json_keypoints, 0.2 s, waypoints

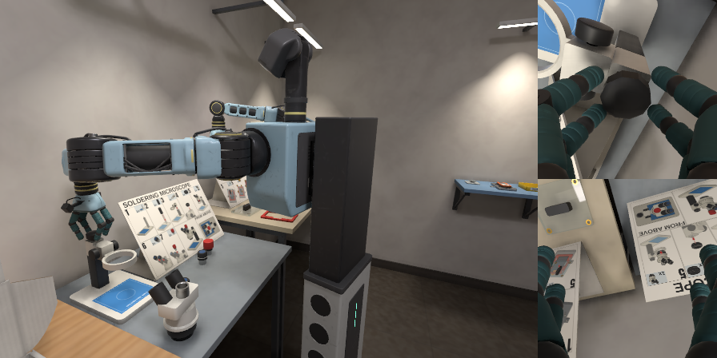R 564 -159 376, 0 0 -100, 0 100 0, 112, tips 19 -66 131, 19 66 131, -19 66 131, -19 -66 131. L 550 381 197, 1 0 -100, 83 55 1, 37, tips 19 27 131, 19 -26 131, -19 -27 131, -19 27 131. Base. Camera -373 651 559, 61 -76 -22, -78 -63 1
{"right": {"points": [564.1, -159.0, 496.5, 564.0, -225.2, 376.6, 563.9, -93.5, 376.3], "thumb": [18.6, -65.8, 131.2], "index": [18.6, 65.7, 131.2], "middle": [-18.6, 65.7, 131.2], "ring": [-18.6, -65.7, 131.2]}, "left": {"points": [548.6, 381.2, 316.8, 573.8, 396.4, 197.0, 526.5, 365.0, 196.5], "thumb": [18.8, 26.7, 131.4], "index": [18.6, -26.4, 131.1], "middle": [-18.6, -26.5, 131.2], "ring": [-18.6, 26.5, 131.3]}, "base": [0.0, 0.0, 0.000]}

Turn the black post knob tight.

{"right": {"points": [564.4, -158.9, 496.6, 564.2, -225.0, 376.7, 564.1, -93.3, 376.4]}, "left": {"points": [548.4, 382.2, 316.7, 561.5, 407.8, 196.8, 539.2, 355.7, 196.6], "index": [18.6, -26.2, 130.9], "middle": [-18.6, -26.4, 131.4], "ring": [-18.6, 27.0, 131.2]}, "base": [-0.2, 0.1, 0.000]}
